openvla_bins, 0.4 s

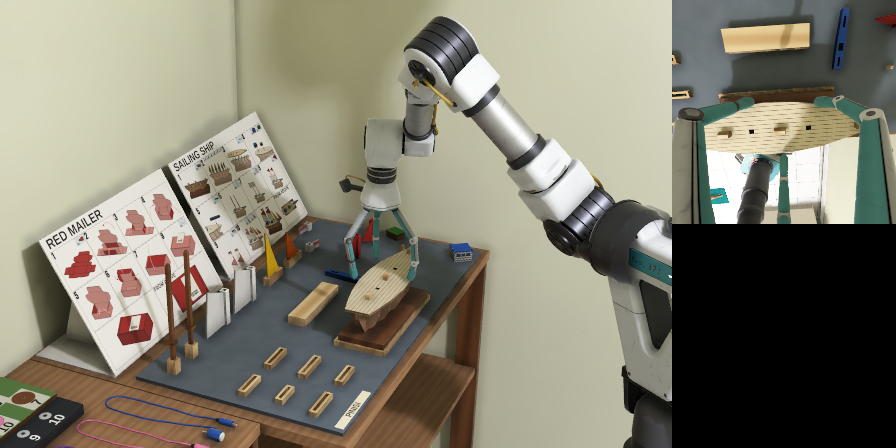R 88 91 2212, -2 90 44, 85 -22 48, 114, tips 0 -58 199, 50 29 199, -64 37 199. Base. Camera 1118, 1 -91 -41

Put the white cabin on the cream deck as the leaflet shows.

167 103 177 126 143 135 134 128 141 128 117 121 128 122 131 128 128 128 128
